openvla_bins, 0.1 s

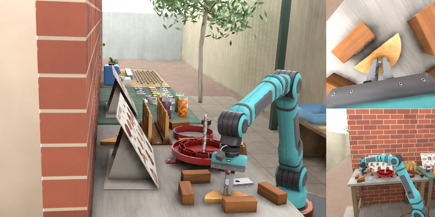R 212 272 1312, -7 99 14, -95 -11 29, 13. Camera 594, 4 -97 -23

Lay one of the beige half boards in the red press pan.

128 124 127 128 128 128 0
